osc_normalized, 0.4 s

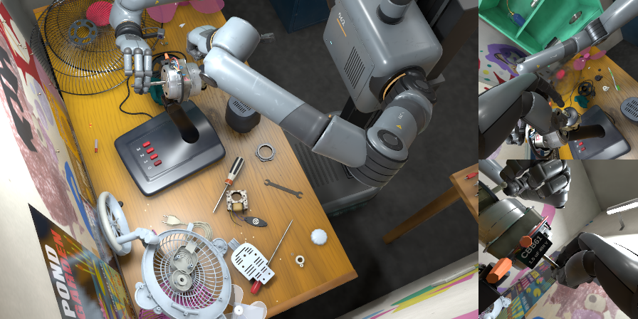R 671 -15 419, 26 88 -41, -19 46 87, 0, tips 17 42 123, 24 52 123, 6 50 122, -14 43 56. L 507 -27 437, 13 3 -99, -23 97 0, 6, tips 17 -31 123, 25 -62 124, 6 -43 75, -13 -40 66. Base. Camera 675 587 1384, -16 -35 -93, -94 33 4

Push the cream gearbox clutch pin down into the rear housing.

[0.000, 0.000, 0.000, 0.000, 0.000, 0.000, 1.00, 0.000, 0.000, 0.000, 0.000, 0.000, 0.000, 0.000, 0.000, 0.000, 0.000, 0.000, 0.000, 0.004, 0.003, -0.047, 0.000, 0.000, 0.000, 0.71, 0.000, 0.000, 0.000, 0.000, 0.000, 0.000, 0.000, 0.000, 0.000, 0.000, 0.000, 0.000, 0.000, 0.000, 0.000]
